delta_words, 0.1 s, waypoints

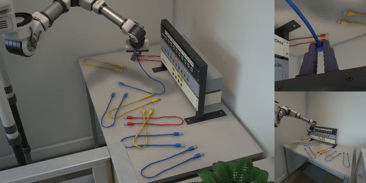R -37 935 1636, -2 81 58, -100 -1 -2, 12. Base. Camera 1111, -2 58 81, 100 4 0

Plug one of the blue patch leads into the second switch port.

R right 22 up 12 near 11 cw 20 close 12 B500500500
